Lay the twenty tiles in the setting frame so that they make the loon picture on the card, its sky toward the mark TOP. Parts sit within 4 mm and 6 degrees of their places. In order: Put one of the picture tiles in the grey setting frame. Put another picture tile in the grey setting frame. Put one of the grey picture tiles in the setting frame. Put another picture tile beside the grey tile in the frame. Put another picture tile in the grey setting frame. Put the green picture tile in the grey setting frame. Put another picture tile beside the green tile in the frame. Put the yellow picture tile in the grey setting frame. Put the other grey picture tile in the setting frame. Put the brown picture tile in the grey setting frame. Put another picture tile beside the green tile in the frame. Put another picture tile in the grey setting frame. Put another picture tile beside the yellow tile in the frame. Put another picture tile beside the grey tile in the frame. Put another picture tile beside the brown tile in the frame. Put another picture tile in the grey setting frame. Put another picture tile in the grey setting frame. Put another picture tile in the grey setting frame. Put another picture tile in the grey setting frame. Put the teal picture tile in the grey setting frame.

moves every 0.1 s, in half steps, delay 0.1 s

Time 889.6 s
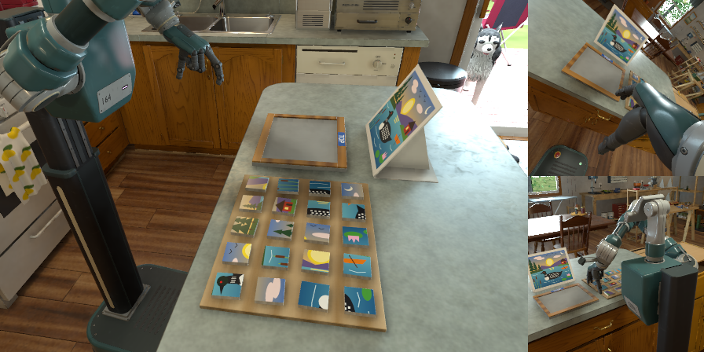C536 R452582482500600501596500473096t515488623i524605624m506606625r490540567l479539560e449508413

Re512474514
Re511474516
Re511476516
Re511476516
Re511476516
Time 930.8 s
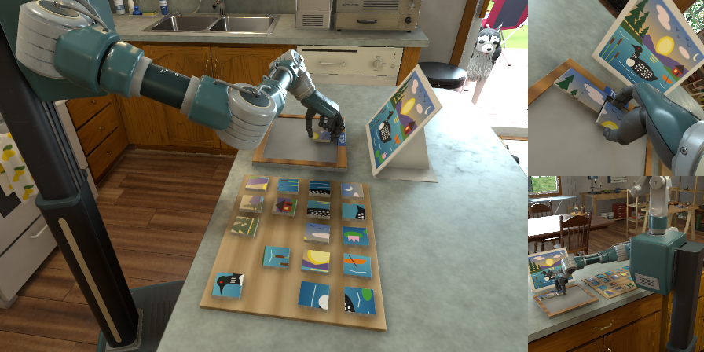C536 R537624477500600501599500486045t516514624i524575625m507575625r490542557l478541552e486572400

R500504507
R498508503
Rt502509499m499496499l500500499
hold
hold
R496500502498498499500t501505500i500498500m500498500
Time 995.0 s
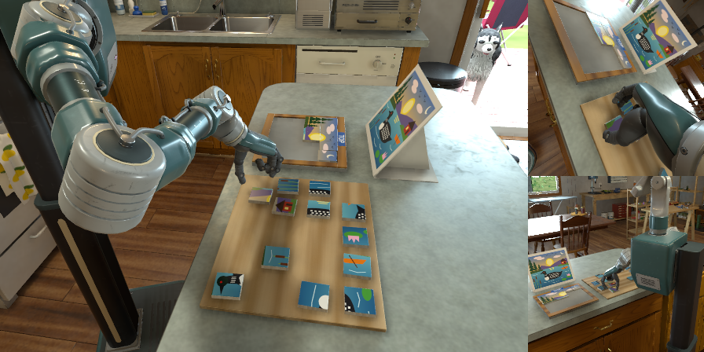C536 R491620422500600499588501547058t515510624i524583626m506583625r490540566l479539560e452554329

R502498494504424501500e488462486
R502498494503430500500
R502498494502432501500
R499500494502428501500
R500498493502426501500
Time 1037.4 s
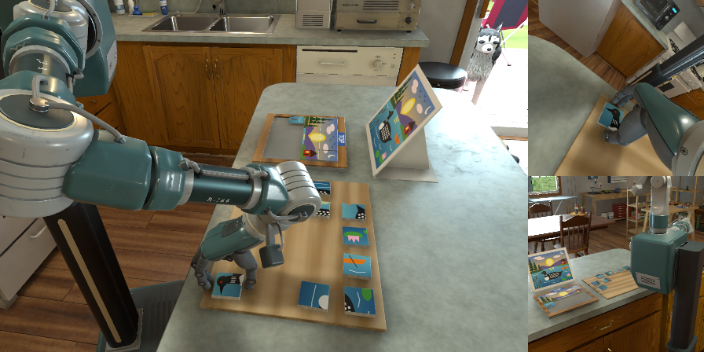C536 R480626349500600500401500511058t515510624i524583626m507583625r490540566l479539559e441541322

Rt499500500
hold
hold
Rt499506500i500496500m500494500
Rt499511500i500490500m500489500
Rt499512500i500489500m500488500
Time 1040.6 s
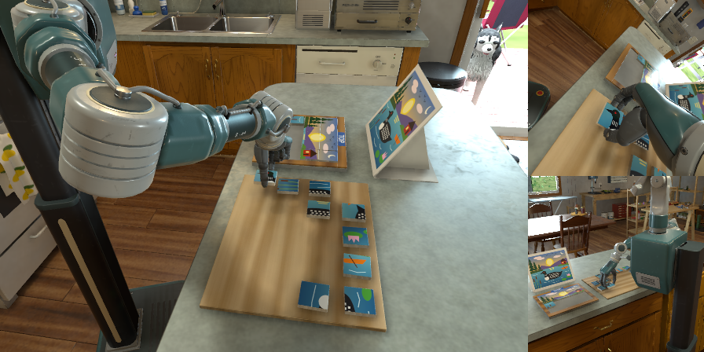C536 R497617422499600499517502599045t515513624i524574625m506574626r490542557l478541552e458543331

R519500590500556497500
R519500590498556496500
R522500603498564496500
R528500620499576494500
R532498638499588494500
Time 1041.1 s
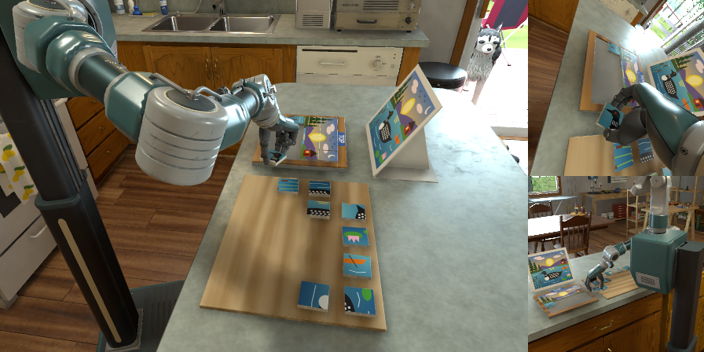C536 R503618445498600499562502579045t515513624i524574625m506574626r490542557l478541552e473551347

R535498645499592494500
R531500640498588496500e548554696
R526502626498580496500e526538689
R521502604498568496500e507524665
R515504582498554496500
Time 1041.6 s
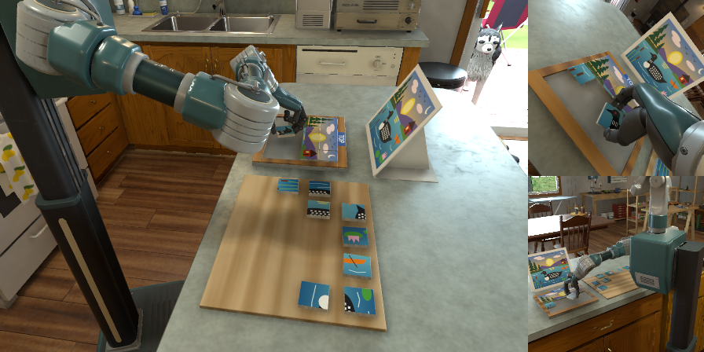C536 R511618479499600500599501516045t515513624i524574625m506574626r490542557l478541552e487566391

R510504556500538497500
R504504534500522497500
R502502517500512497500
R501500508
hold
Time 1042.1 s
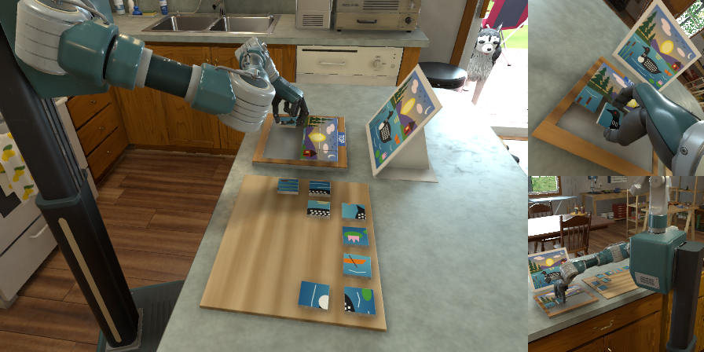C536 R514619492500600500599500486045t515513624i524574625m506574626r490542557l478541552e486569412

R499500502
hold
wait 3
R496506502500498500500
R498514503500496500500
R498520503
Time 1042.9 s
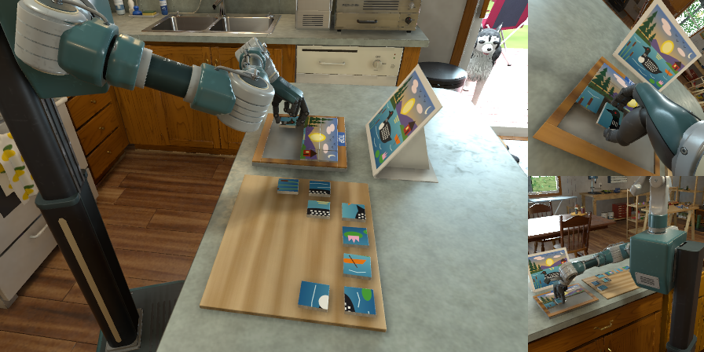C536 R514620493500600500599500486045t515513624i524574625m506574626r490542557l478541552e486570412

R499520502
R496514505
R498506509
R500504507
R498506503
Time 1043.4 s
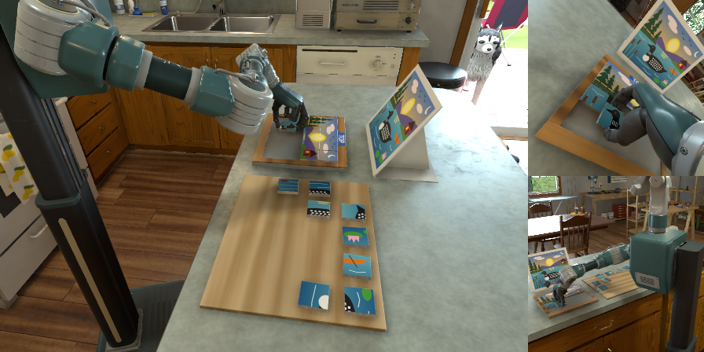C536 R514624494500600500599500486045t515513624i524574625m506574626r490542557l478541552e485571413

R497506500
hold
hold
R496500502498500499500t501505500i499498500m500498499
R496498502499500494500t500501500i500501500m500500501
R493494500497502485500t500499500m500501500
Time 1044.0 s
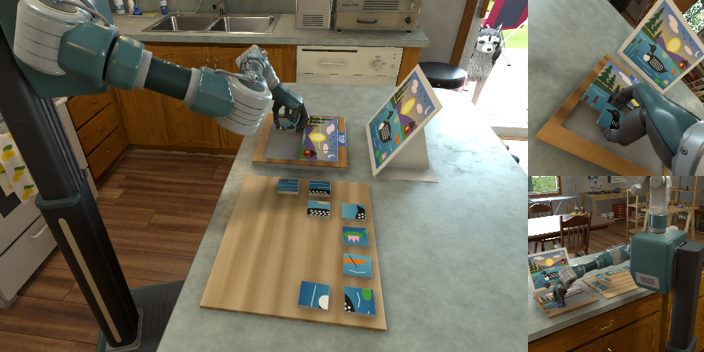C536 R514625494501600500599499486046t515513624i524574625m506574625r490542557l478541552e484572414

R492490497497504478500t500498500i500501500m500502500
R494490498497502478500t500498500i500502500m500502499e502494507
R500494497498500483500t500497500i500504500m500504500
R512496497497500490500t500497500i500508500m500508500r500498503l500499502
R521498496t500499500r500498506l500498505
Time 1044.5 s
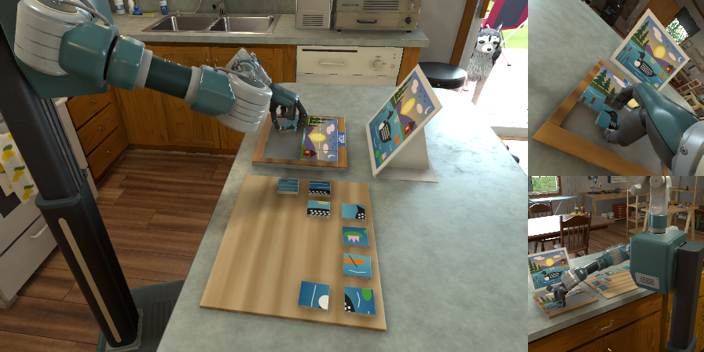C536 R514623493515599498598484485052t515510624i524577625m506577625r490542557l478541552e485571415

R522500497r500499506
R520500497r500499503l500500503
R513500500r500500502l500500503
R506500499r500500502l501500502
R500500500r500500502
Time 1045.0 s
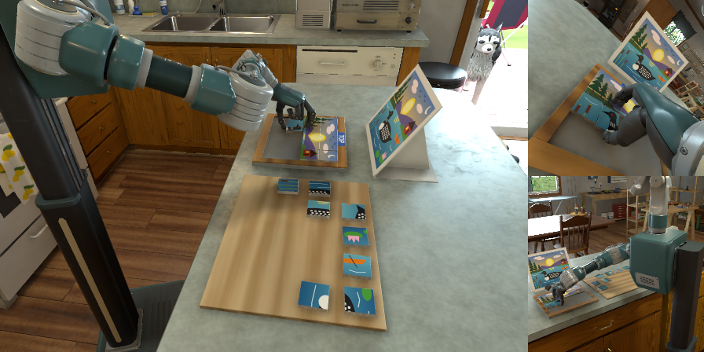C536 R519623492517599497597483485060t515509624i524583625m506584626r490540563l478540557e485570414

Rr500500502l501500501
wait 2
R493496502t500501500
R492492501
R494480495502496504500
R499470482503492510500t500501500
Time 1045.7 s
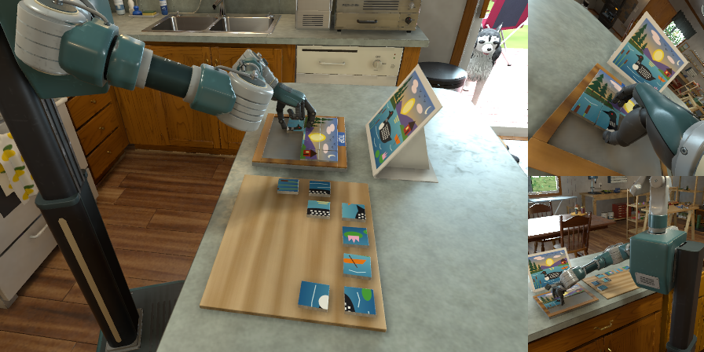C536 R519622492517599497597483485059t515509624i524583625m506584626r490540566l479539559e485570414

R503470460500482513500e518476438
R506482436500470513500e518472405
R509494406500454513500
R510498382499444514500
R512498370497438513500
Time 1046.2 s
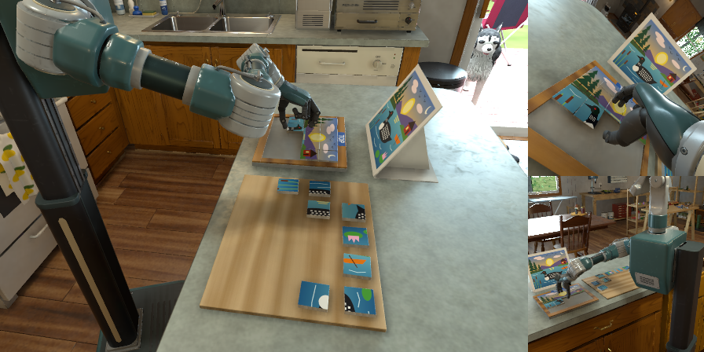C536 R520618483509600500600491501059t515510624i524583625m506584626r490540566l479539559e488565395

R512498370497436513500e465448336
R510500372498436509500
R509498373499438504500
R508500375500438503500
R508500378500440503500e441442406
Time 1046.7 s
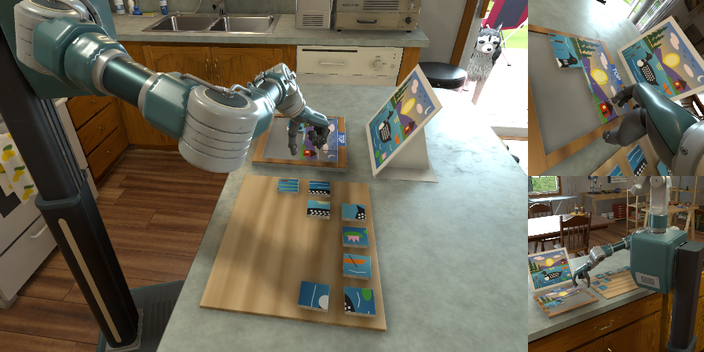C536 R523618447500600499582500557059t515510624i524583625m506584626r490540566l479539559e478554355

R509500386502444501500e450450431
R511500397502450501500e456468449
R509502403502452501500e461486459
R507502402500452500500
R506502406500452500500
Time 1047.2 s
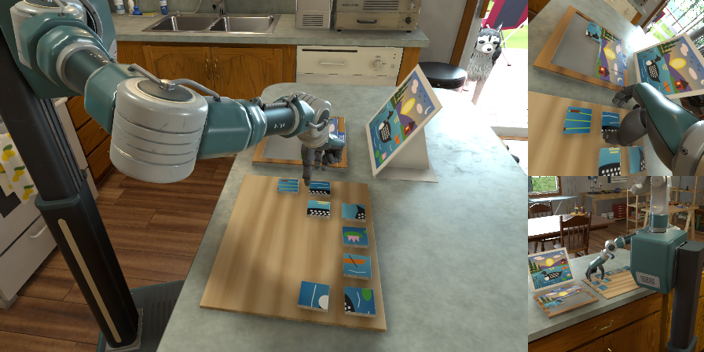C536 R525618421500600499551501586059t515510624i524583625m506584626r490540566l479539559e465544337

R504504422502460501500
R502506446502470501500
R500506467500480500500
R498504483500488500500
R498502493
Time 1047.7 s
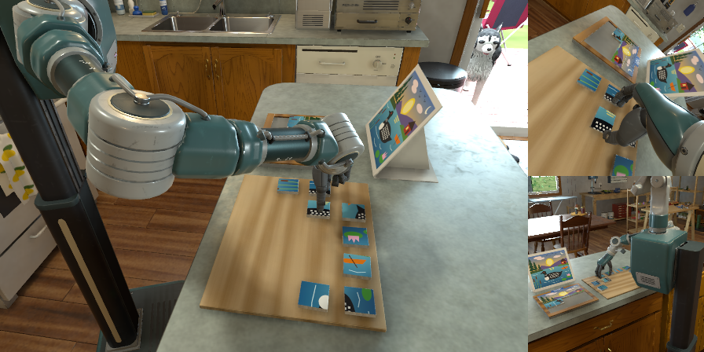C536 R527619401500600500518500598059t515510624i524583625m506584626r490540566l479539559e461546334

hold
hold
hold
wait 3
R494512505
R491524505
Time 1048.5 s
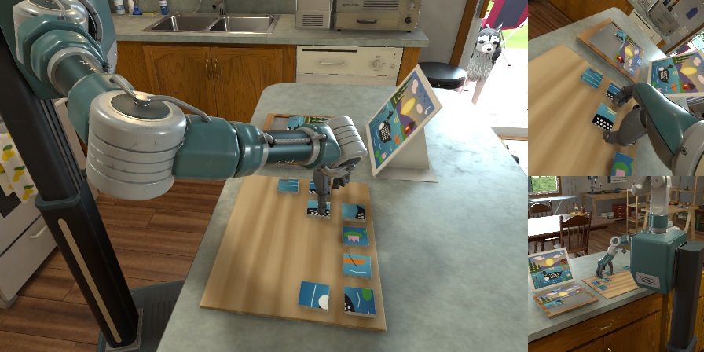C536 R527620399500600500516500599059t515510624i524583625m506584626r490540566l479539559e461546334

R491532505
R496526502
R496518502
R497512500
hold
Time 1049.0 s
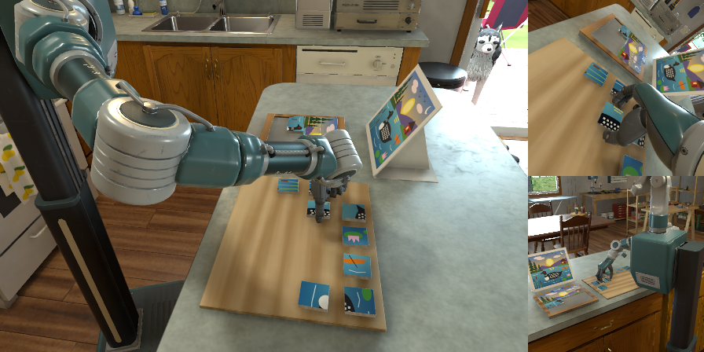C536 R527626400500600500516500599058t515510624i524583625m506583625r490540566l479539559e461549335

hold
Rt500503500i500497500m500497500
Rt500509500i500492500m500492500
Rt500512500i500488500m500488500
Rt500512500i500488500m500488500
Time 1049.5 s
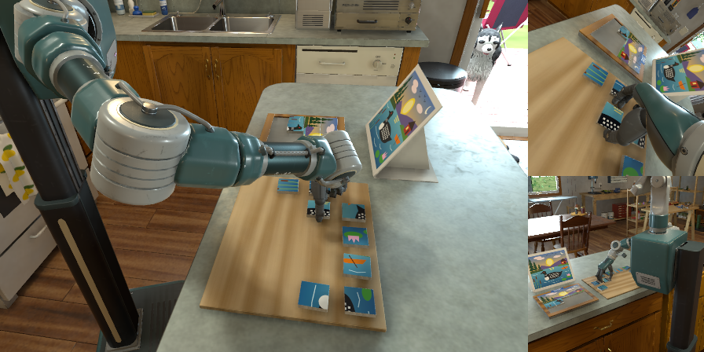C536 R527626400500600501517499599051t515513624i524580626m506579625r490540566l479539559e461549335

Rt500501500i499500500m500501500
Rt500505499i499500499m500500499r500501498l500500499
R496504499t501508499m500499499r500500497l500500497
R496500502t501509499i499496499m500496499r500500497
R496492502m500495499r500500497l501500497
R496480502r500500497
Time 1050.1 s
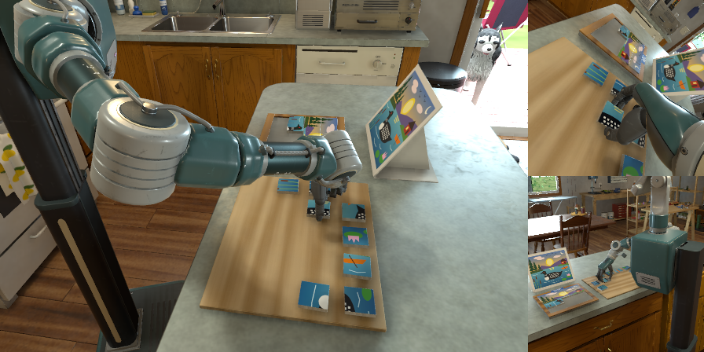C536 R527626400500600500517500599046t515516624i524577625m506577625r490540563l479539557e461549335

R498468503i500496500r500500497l501501498
R495464509498504499500r500500497l500500498
R494466521498510499500
R491474541498524499500t500508499r500501498l500501498e500484497
R488484561500534500500e508482503
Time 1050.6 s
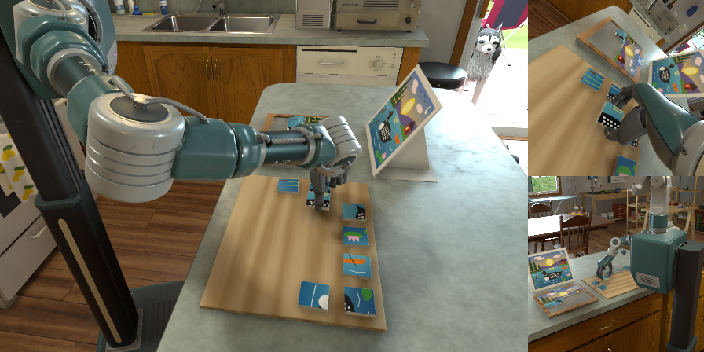C536 R526621401500600500518500598046t515516624i524577625m506577625r490540559l479540554e460546333

R483492578500542500500
R483496585498546499500r500501499l500501499
R481498587498548499500
R483498588500548500500
R482498589500548500500r499501499
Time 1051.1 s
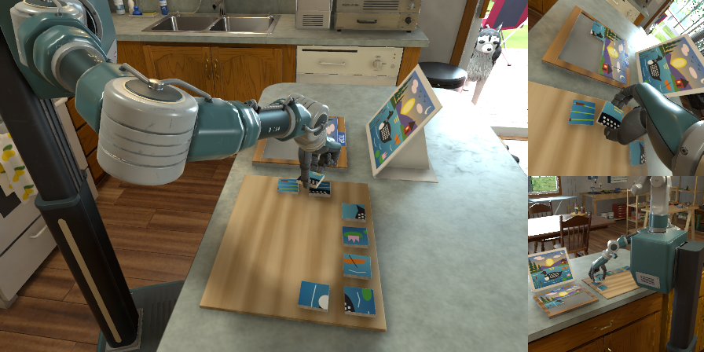C536 R523618420500600499552501585046t515516624i524577625m506577625r490542557l478542552e465543337

R482498592498550499500
R481498607500560497500
R477498621500568497500
R476498633500574497500
R476500633500574497500
